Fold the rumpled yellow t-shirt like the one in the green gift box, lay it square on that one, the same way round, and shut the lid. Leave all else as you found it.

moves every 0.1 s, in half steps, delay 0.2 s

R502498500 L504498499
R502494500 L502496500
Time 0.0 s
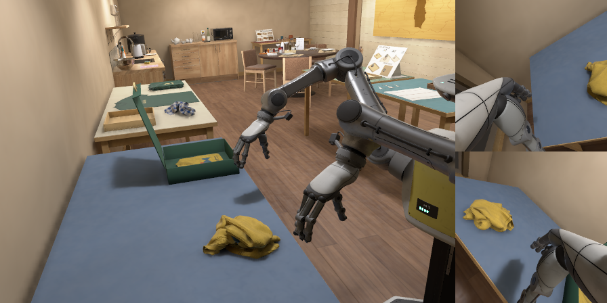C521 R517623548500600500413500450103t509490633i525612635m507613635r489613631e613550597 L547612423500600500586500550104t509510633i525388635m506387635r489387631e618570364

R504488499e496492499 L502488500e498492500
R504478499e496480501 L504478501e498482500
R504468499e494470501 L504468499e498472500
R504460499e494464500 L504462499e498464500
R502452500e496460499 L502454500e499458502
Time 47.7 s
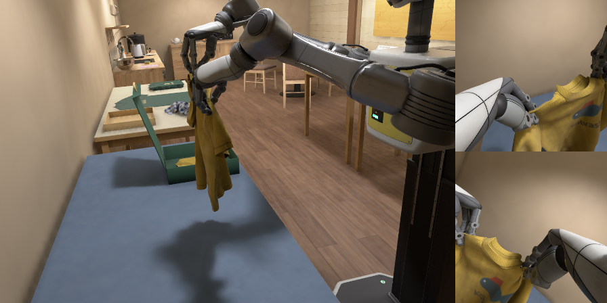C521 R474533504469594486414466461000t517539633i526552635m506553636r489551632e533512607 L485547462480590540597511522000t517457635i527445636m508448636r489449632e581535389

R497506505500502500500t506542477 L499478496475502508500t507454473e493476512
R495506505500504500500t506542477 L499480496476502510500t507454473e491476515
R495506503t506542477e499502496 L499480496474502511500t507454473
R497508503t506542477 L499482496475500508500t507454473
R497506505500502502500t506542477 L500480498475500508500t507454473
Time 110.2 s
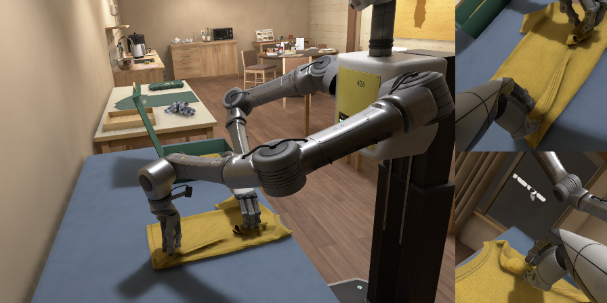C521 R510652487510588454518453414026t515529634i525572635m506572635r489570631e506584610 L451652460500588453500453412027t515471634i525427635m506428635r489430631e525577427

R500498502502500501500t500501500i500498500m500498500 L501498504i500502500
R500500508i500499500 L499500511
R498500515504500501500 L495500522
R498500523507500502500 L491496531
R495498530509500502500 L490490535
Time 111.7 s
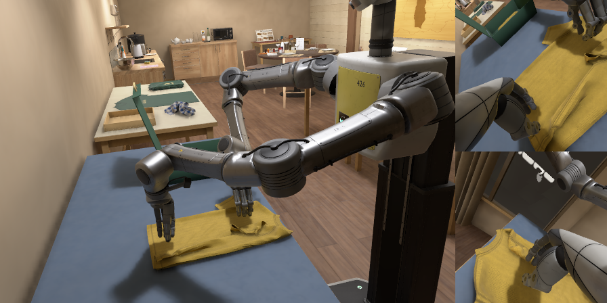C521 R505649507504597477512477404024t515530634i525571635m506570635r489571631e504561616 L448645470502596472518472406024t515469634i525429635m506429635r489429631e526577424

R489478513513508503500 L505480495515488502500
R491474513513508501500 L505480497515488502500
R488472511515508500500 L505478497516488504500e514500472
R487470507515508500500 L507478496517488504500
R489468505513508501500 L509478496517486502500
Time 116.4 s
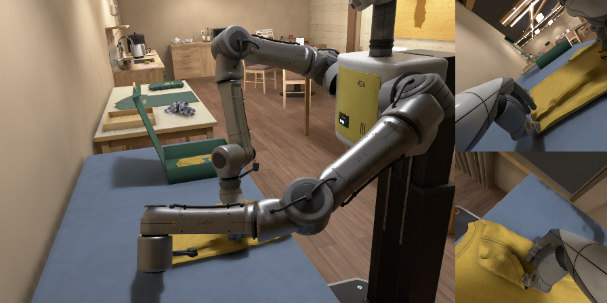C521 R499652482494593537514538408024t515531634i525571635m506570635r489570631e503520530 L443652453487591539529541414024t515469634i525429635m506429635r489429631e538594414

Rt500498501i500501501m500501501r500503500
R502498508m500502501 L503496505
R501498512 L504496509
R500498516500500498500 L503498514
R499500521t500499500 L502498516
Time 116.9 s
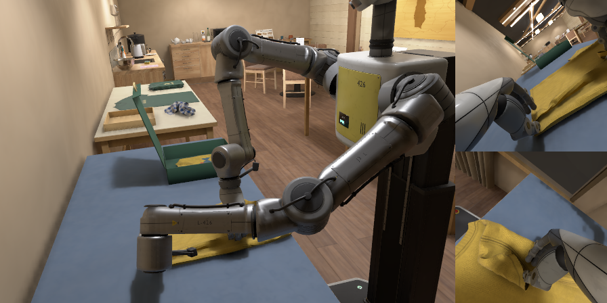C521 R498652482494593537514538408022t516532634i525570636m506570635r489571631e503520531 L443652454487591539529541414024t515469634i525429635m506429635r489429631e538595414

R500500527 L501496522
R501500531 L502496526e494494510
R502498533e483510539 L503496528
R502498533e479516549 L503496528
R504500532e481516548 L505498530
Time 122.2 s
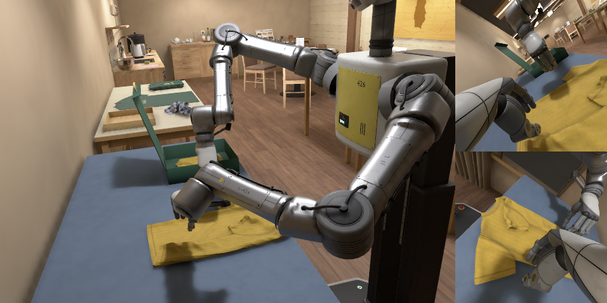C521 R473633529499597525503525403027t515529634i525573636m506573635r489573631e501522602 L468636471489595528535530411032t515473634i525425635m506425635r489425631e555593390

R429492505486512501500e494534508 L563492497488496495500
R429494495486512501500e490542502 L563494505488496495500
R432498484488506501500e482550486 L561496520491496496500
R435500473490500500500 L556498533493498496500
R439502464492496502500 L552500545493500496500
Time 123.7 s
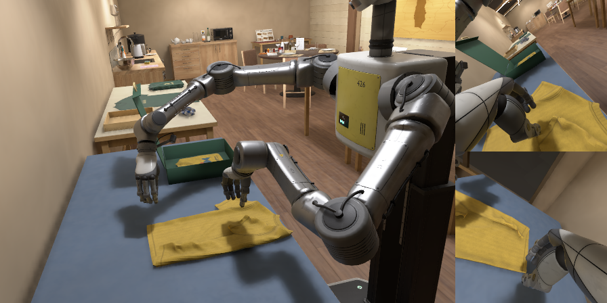C521 R429636508500600500500500400027t515529634i525573636m506573635r489573631e491554582 L500635504498600505540506408032t515473634i525425635m506425635r489425631e550600401

R498510482500496500500 L487508571498506499500
R498508484 L487510571498504500500
R500508485500498502500 L487512571498504500500
R501508489500496502500 L486512569498504500500
R502510491 L488512567498504500500
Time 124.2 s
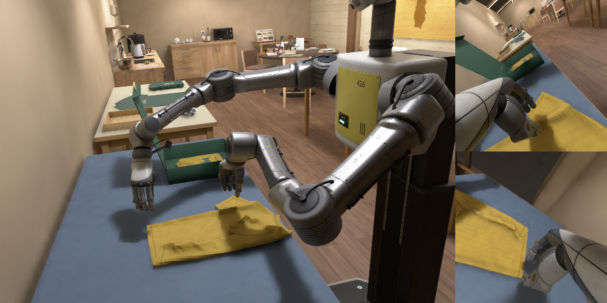C521 R427639504500600500503500400027t515529634i525573636m506573635r489573631e491558575 L497638522499600502536502407032t515473634i525425635m506425635r489425631e539601420

R502510493500498500500 L487512563498502500500
R502508493 L489510554498502500500
R503504495500498502500 L492506543
L497504530500502502500
L500502515
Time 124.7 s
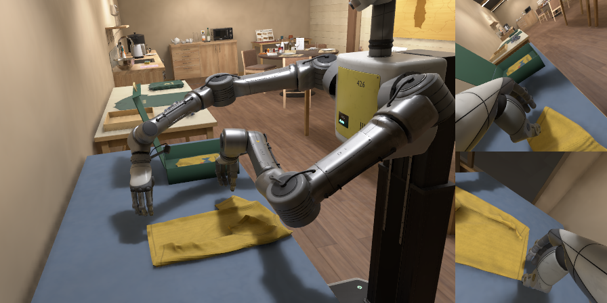C521 R427642502500600500506500400027t515529634i525573636m506573635r489573631e491561572 L493642539500600500533500406032t515473634i525425635m506425635r489425631e533600436

R504498499
L501498498500500500500
hold
hold
hold
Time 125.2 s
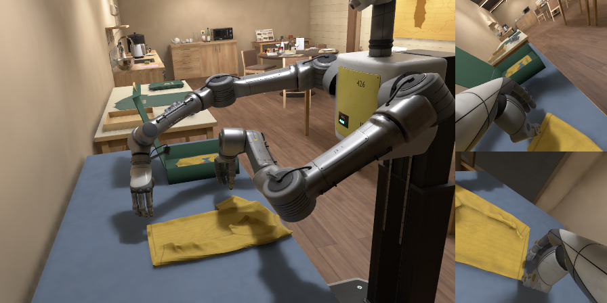C521 R427642502500600500506500400027t515529634i525573636m506573635r489573631e491562571 L492642542500600499532499405032t515473634i525425635m506425635r489425631e532600438

hold
R505494497
hold
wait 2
R504502501500498500500 L502502500
R504506501 L502506500500498500500
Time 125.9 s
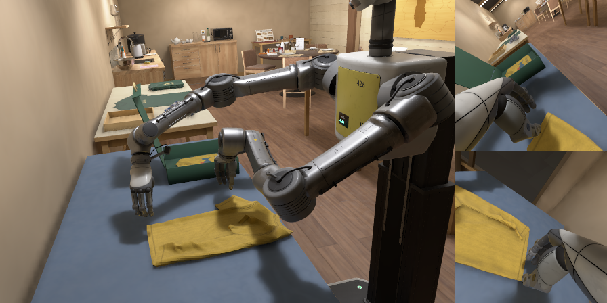C521 R427642502500600500506500400027t515529634i525573636m506573635r489573631e491561572 L492642542500600499532499405032t515473634i525425635m506425635r489425631e532600438

R504512499498496499500 L502512500500496500500
R504516499498496499500 L502516500500496500500
R506522499498494500500e502524468 L502522500498496500500
R506524499498494500500 L502524500498496500500
R506526499498494500500 L504524499498494499500
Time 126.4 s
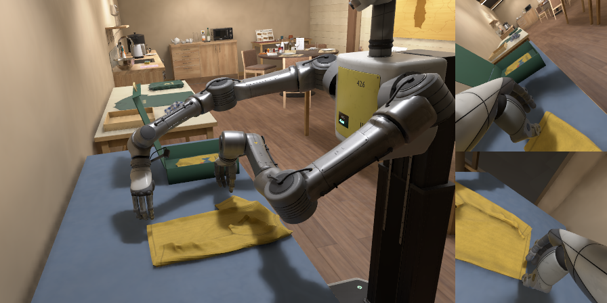C521 R427647502500600498511498401027t515529634i525573636m506573635r489573631e492565568 L492647542500600498536498407032t515473634i525425635m506425635r489425631e534603439

R504526501498494500500 L503524497498494499500
R504522501498494500500 L501522498
R504518501498496500500 L500520500500496500500
R506512499500496500500 L502514500
R508508500 L502508500500498500500
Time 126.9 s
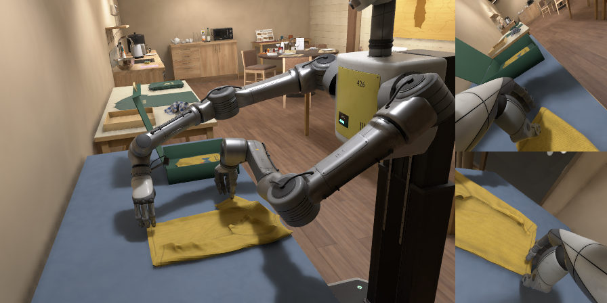C521 R427654502501600496516496401027t515529634i525573636m506573635r489573631e493572562 L492654542502600497540497408032t515473634i525425635m506425635r489425631e536606440

R508502500
L504500499
hold
hold
hold
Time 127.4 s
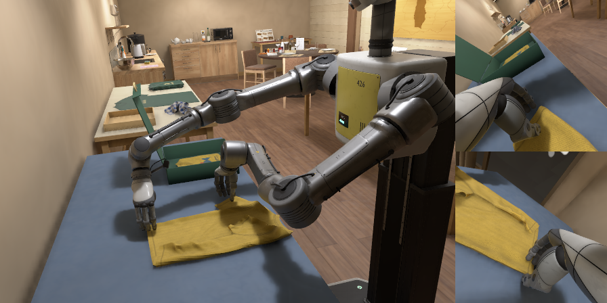C521 R427655502501600497517496401027t515529634i525573636m506573635r489573631e494573559 L492655542502600497540497408032t515473634i525425635m506425635r489425631e536607440

hold
L501498498
R508494500
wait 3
R506498499
R506500499 L501500498
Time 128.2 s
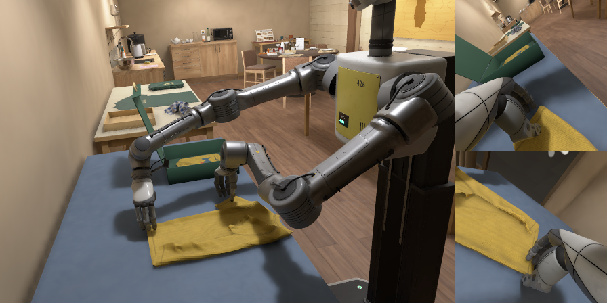C521 R427655502501600497517497401027t515529634i525573636m506573635r489573631e493573560 L492655542502600497540497408032t515473634i525425635m506425635r489425631e536607440

R506500500 L501502498
R508500500 L504502499
R508502500
R506502500 L502500500
R506500500
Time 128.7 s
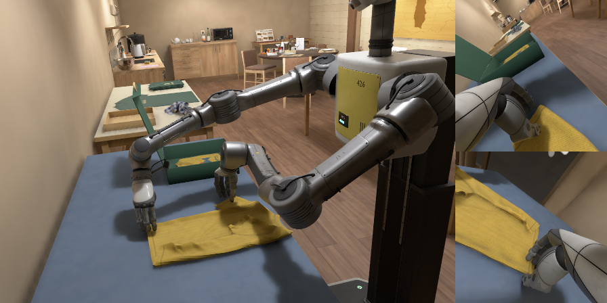C521 R427656502501600497517496401027t515529634i525573636m506573635r489573631e494574559 L492655542502600497540497408032t515473634i525425635m506425635r489425631e537607440

R506500500 L501500498
R508500500 L504502499
hold
L502500500
Rt500499500 L502500500
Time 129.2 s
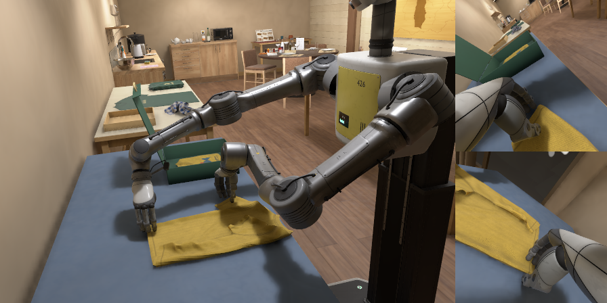C521 R427656502501600497517497401027t515529634i525573636m506573635r489573631e494575557 L492656542502600497540497408032t515473634i525425635m506425635r489425631e537607440

Ri500500499 L502502500
L501504498
hold
hold
hold
R508500500i500500501 L502502500
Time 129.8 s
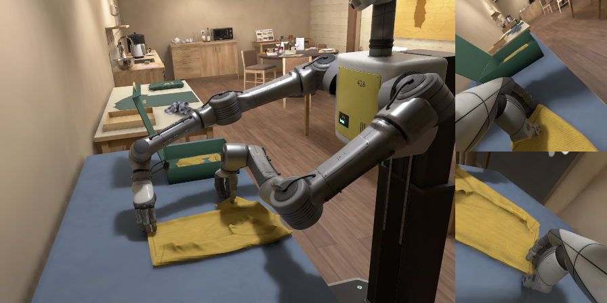C521 R427656501501600497517497401027t515529634i525572636m507572635r489573631e494575557 L492657542502600498540497408032t515474634i524426636m506425635r489425631e537608440

Rm501500500 Li500501501
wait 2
Li501500500
hold
Rt500502500i500497500m499499501r500499500 L501502498498500500500t500497500i500503500m500501500r500501500
R508500498t501505500i500494500m499495500r500495500 L503502497t501494500i500506500m500504500r500505500
Ri500494500 L503502495
R507500496t501505500i500493500m500495500r500495500 L502502493t501495500i500507499m500504500r500505500
R509500496t501505500i500493500m500495500r500495500 L502502493t501496500i500507499m500504500r500505500
R509500496t501505500i500493499m500495500r500495500 L502502493t501496500i500506500m500504500r500505500
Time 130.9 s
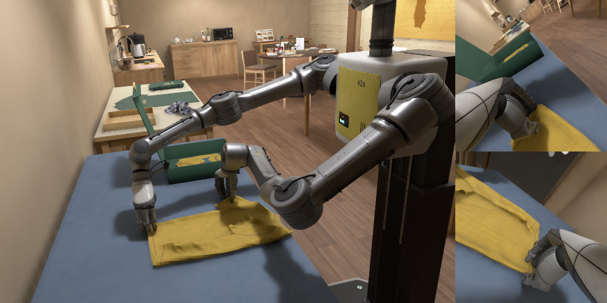C521 R427656501501600497517497401017t516533634i525566636m506567635r489568631e494575556 L492657542501600497540497408020t516468634i525432635m506430635r489430631e537608440

R508500498t501505500i500493499m500495500r500495500 L503502495t501496500i500504500m500504500r500505500
R508500498t501505500i500493499m500495500r500495500 L503502495t501496500i500504500m500505500r500505500
R507500496t501505500i500495500m500495500r500495500 L502502493t501495500i500506500r500505500
R509500496t501506500i500495500m500495500r500495500 Lt501495500m500505500r500505500
Rt501506500i500495500m500496501r500495500 L503504495t501495500i500505500m500505500r500505500
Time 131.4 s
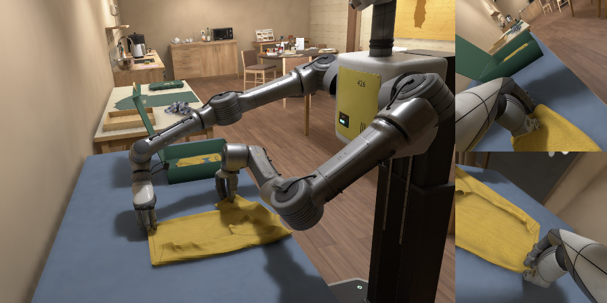C521 R427656500501600497517497401003t516538635i525557635m506559635r489561631e494575556 L492657541501600497540496408009t516463634i525439636m506436635r489438631e537608439

R508500500t501507499i500495499m500496500r500495500 Lt501494500i500506500m500505500r500505500
Rt501508499m500495500r500495500 L501502498t501494500i500506499m500505500r500505500
Rt501506499m500499500r500495500 Lt501493500i499506499m500505500r500505500
R506502500t503522492i497490496m500495497 Lt500498499m500505500r500505500
Rt505539482i494481491m499489494 Lm500505500
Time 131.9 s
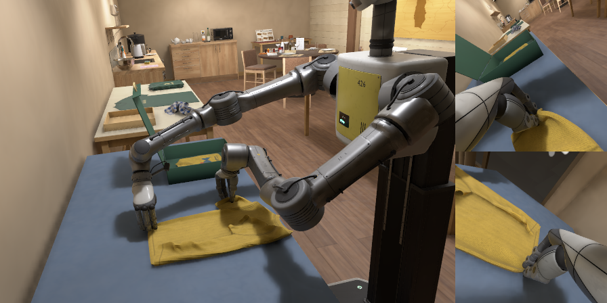C521 R427656499501600497517497401000t517540636i526553635m506555636r489553632e494575556 L492656540501600497540496408000t517460636i526445636m506444636r489446631e537608439

Rt507549471i491474486m499485492 Lt502487496i498506498m500502499
Rt507547472 Lt504469488i496514494m500506496
Rt507545473 Lt506454477i494523488m499510493
Rt506541474i491475486m500488493 Lt507450472i493526486m499513492
Rt506540474 Lt507452472
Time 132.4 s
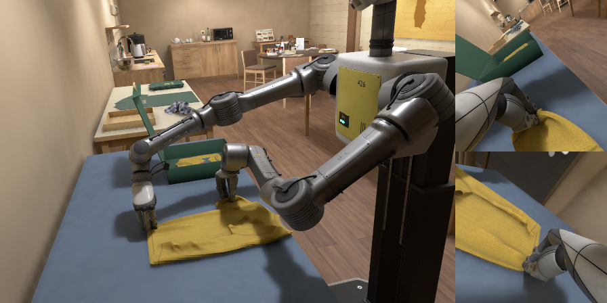C521 R427657499501600497517497401000t518549634i526552635m505553635r489551631e494575555 L492656540501600497540496408000t517457635i525444636m506445635r489449631e537608439

Rt506540474 Lt507453472i493528485
Rt505539475 Lt506456473m502510494
Rt505539475 Lt506457473
Rt505539475 Lt506457473
Rt505539475 Lt506457473
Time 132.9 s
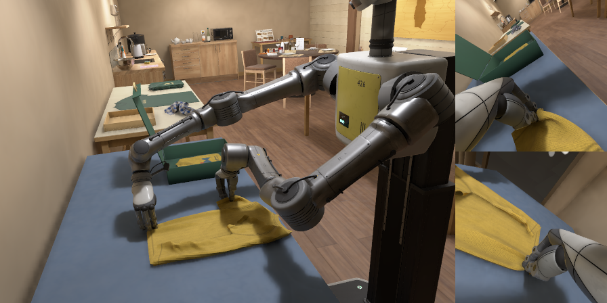C521 R427656499501600497517497401000t519550633i527553635m507554635r489551631e494575555 L492656540501600497540497408000t518453634i527442637m505447634r489449631e537608439

Rt505539475 Lt506457474
R508498500t505539475 L501500498t506457474
R508496500t505539475 L503494495t506457474
R508494500t505539475 L504486493t506458474
R510492498t505539475 L504478493t506458474
R510490498t505539475 L506476490t506458474
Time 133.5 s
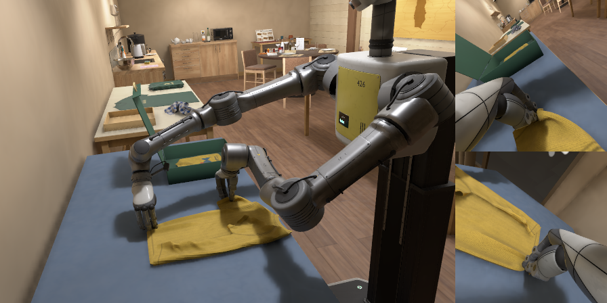C521 R427656499501600497517497401000t519550633i527553636m507554635r489551631e494575557 L492655539501600497540496408000t518452634i527442637m505446634r489449631e537607438

R507488496t505539475 L505474488t506458474
R507486496500500502500t505539475 L506472484502500501500t506458474
R509486494505502503500t505539475 L507470480507502502500t506458474
R510486491507502502500t505539475 L509470477509504502500t506458474
R510486489507502504500t505539475 L510470473509504502500t506458474
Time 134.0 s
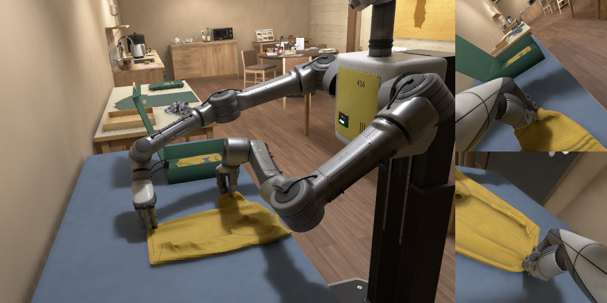C521 R428654498500600498516498401000t519550633i527553635m507554635r489551631e493572560 L493648536500600499540499408000t518452634i527442637m505446634r489449631e537605433

R508486490507502504500t505539475 L511470470509504502500t506458474
R507488488507502504500t505539475 L512470466509504502500t506458474
R508490490505502503500t505539475 L511476470507502502500t506458474
Rt505539475 L506488484t506458474
R506496500t505539475 Lt506458474
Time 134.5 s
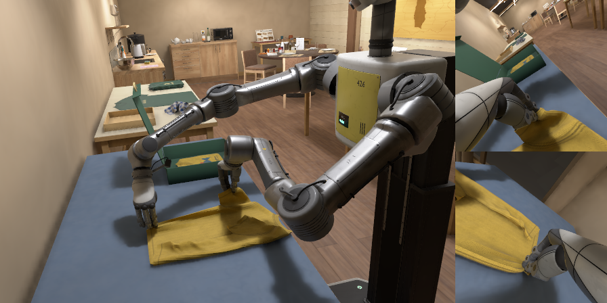C521 R429652496497600505514505401000t519550633i527553636m507554635r489551631e492568562 L495641528498600507537507407000t518452634i527442637m505446634r489449631e540604422

Rt505539475 L502500501t506458474
Rt505539475 Lt506458474
Rt505539475 Lt506458474
Rt505539475 Lt506458474
R502498500t505539475 Lt506458474
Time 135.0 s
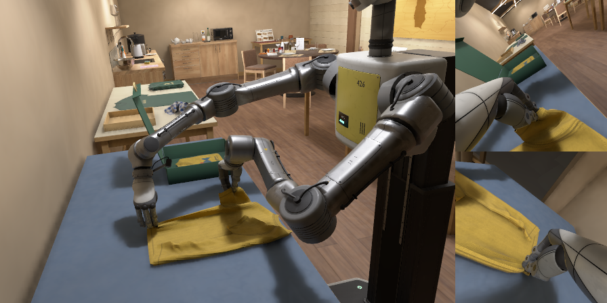C521 R429651496497600505514505401000t519550633i527553636m507554635r489551631e492568562 L496641528498600507537507407000t518452634i527442637m505446634r489449631e540604422

Rt505539475 Lt506458474
Rt505539475 Lt506458474
Rt505539475 Lt506458474
Rt505539475 Lt506458474
Rt505539475 Lt506458474
Rt505539475 Lt506459474
Rt505539475 Lt506459474
Rt505539475 Lt506459474
Rt505539475 Lt506459474
R506496499502500501500t505539475 L505494495502502501500t506459474
R506490492507502502500t505539475 L509484477507504502500t506459474
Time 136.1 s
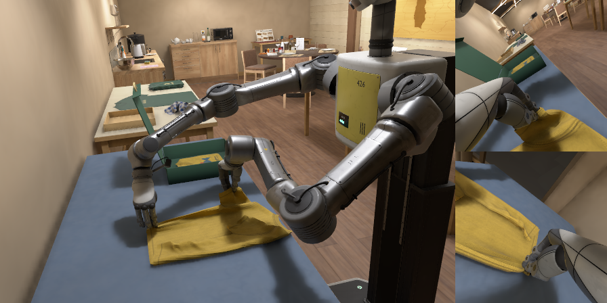C521 R429652496497600505514505401000t519550633i527553636m507554635r489551631e492568561 L496641528498600507537507407000t518451634i527441637m505446634r489449631e540604422

R507486486509504504500t505539475 L511476462509504502500t506459474
R508488484509504504500t505539475 L515476453511504501500t506459474
R510492483507502504500t505539475 L517482451511506503500t506459474
R508492484508502506500t505539475 L517488451509506504500t506459474
R508494484510504506500t505539475e501486473 L515492451509504504500t506459474
